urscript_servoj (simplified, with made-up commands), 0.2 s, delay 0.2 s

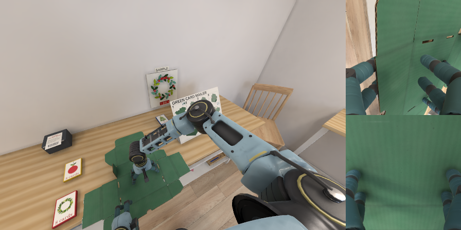R joints 86 12 -123 85 86 -56 -14, 444 -36 815, 3 0 -100, 2 100 0, 112, tips 19 -67 131, 19 67 131, -19 66 131, -19 -66 132. L joints 63 33 -126 130 1 -82 -57, 311 75 824, 59 -13 -80, 81 6 58, 45, tips 19 31 131, 19 -30 131, -19 -33 131, -19 30 131. Torso joints 751. Base. Camera 125 -39 1462, 68 -36 -64, -47 -88 0
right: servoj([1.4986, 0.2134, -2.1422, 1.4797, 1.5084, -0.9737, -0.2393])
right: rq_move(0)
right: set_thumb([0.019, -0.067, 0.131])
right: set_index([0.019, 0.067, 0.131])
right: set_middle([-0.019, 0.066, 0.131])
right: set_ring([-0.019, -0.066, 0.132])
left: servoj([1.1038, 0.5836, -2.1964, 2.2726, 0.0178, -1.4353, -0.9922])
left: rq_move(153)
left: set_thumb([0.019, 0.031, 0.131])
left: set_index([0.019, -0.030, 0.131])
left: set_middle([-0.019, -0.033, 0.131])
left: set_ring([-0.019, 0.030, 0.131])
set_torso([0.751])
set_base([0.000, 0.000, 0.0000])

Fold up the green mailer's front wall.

right: servoj([1.4848, 0.2114, -2.1498, 1.4679, 1.4980, -0.9592, -0.2353])
right: rq_move(21)
right: set_thumb([0.019, -0.063, 0.132])
right: set_index([0.019, 0.064, 0.132])
right: set_ring([-0.019, -0.066, 0.131])
left: servoj([1.2691, 0.6652, -2.0561, 2.3361, 0.3772, -1.3228, -1.1595])
left: set_thumb([0.019, 0.030, 0.131])
left: set_middle([-0.019, -0.027, 0.131])
